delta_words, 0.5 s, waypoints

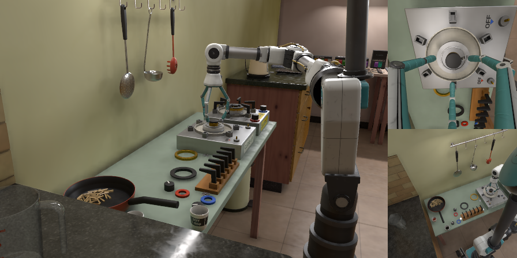R 90 440 1510, 0 100 -2, 58 -1 -81, 89, tips 0 -52 199, 44 25 200, -44 25 200. Camera 1357, 0 31 95, 100 -1 0

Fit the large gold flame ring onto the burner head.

R left 96 down 21 near 118 tipaway 1 open 31t500486500i514508500m486508500
